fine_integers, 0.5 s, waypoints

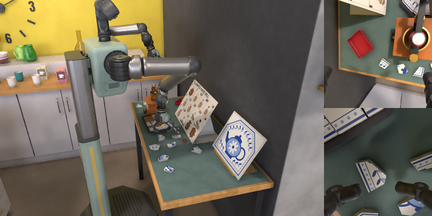R 335 -76 44, 1 -1 -100, 87 -49 1, 43, tips 0 -31 129, 23 101 131, 0 30 130, -23 103 129. L 493 357 325, 28 -21 -94, -93 16 -32, 126, tips 0 76 145, 23 -103 129, 0 -74 147, -23 -103 129. Base. Camera -192 -1390 903, 33 83 -44, 92 -38 -3
33466,-7560,4435,27057,15752,5,4299,0,-3116,12885,2303,10077,13088,0,2953,13034,-2303,10254,12910,49334,35713,32487,-19127,23235,-5353,12610,0,7555,14499,2303,-10279,12905,0,-7407,14654,-2303,-10278,12907,0,0,0

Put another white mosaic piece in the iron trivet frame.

33073,-8270,3109,24905,18800,0,4285,0,-3090,12881,2303,10308,12862,0,2982,13044,-2303,10303,12947,49344,35738,32458,-19131,23236,-5359,12610,0,7575,14485,2303,-10274,12915,0,-7408,14653,-2303,-10274,12915,-2,-2,2
